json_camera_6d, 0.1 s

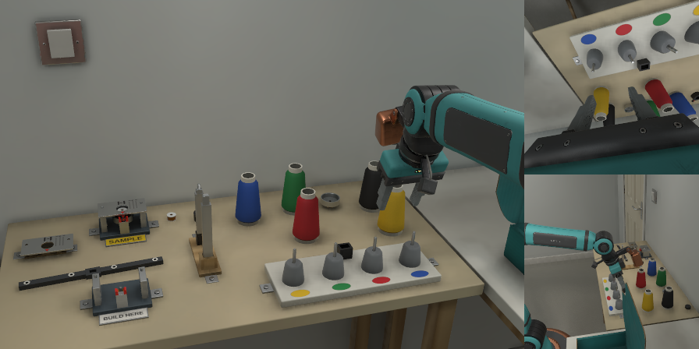R 258 49 1170, -9 68 73, -97 11 -23, 58. Camera 734, 1 -88 -47
{"arm": {"position": [0.258, 0.049, 1.170], "rotation": [0.240, 0.723, -0.648, -0.966, 0.112, -0.232], "gripper": 0.058}}

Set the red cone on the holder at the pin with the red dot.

{"arm": {"position": [0.203, 0.010, 1.184], "rotation": [0.249, 0.631, -0.735, -0.966, 0.109, -0.234], "gripper": 0.058}}
